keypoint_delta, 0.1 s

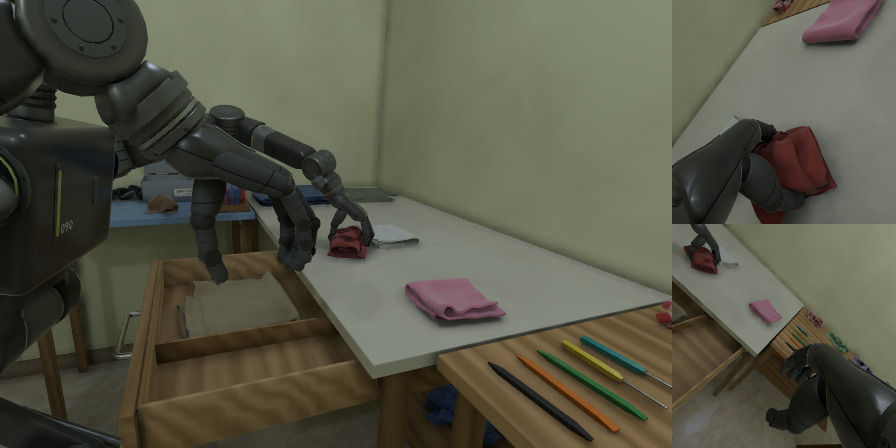R -77 137 354, 7 100 5, 85 -9 52, 53, tips 15 13 125, 21 81 126, 4 81 125, -13 81 121, -27 82 110. L 45 317 962, -8 100 1, -99 -8 13, 63, tips 14 -5 125, 21 -82 125, 4 -84 126, -12 -83 121, -28 -92 108. Base. Camera 1139, 1 26 96, 100 -4 0

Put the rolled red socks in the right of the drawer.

R500500500504500502496501497t500500500i500500499m500500500r500500500l500500500 L499500500505499500496499501t501497500i500504499m500503499r500506500l500514501 B500500500
